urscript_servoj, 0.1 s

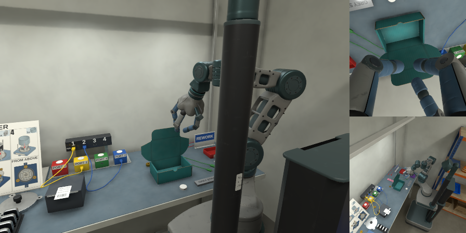R joints 45 -115 -36 126 58 61 -20, 402 7 270, 47 10 -88, 73 51 45, 25, tips 0 -22 158, 26 0 157, 0 22 158, -123 0 138. Torso joints 570. Base. Camera -309 400 543, 86 -44 -27, -45 -89 0
servoj([0.7770, -2.0062, -0.6324, 2.2041, 1.0104, 1.0685, -0.3413])
rq_move(214)
set_thumb([0.000, -0.022, 0.158])
set_index([0.026, 0.000, 0.157])
set_middle([0.000, 0.022, 0.158])
set_ring([-0.123, 0.000, 0.138])
set_torso([0.570])
set_base([0.000, 0.000, 0.0000])

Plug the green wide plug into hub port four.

servoj([0.8262, -1.7845, -0.6605, 2.2443, 0.8654, 1.0882, -0.7107])
rq_move(215)
set_ring([-0.126, 0.000, 0.136])
set_base([0.000, 0.000, -0.0001])
